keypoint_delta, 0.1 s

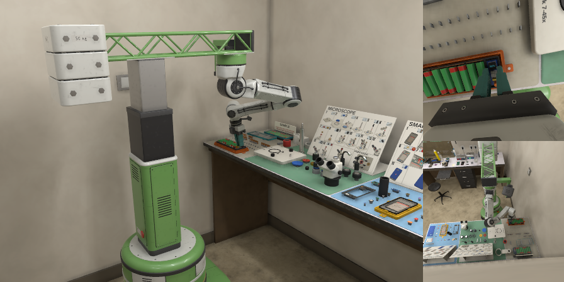R 153 621 2091, 18 98 12, 53 0 -85, 18. Base. Camera 671, -1 28 96, 100 3 0

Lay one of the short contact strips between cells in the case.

R506488522503501496496501492 B500500500
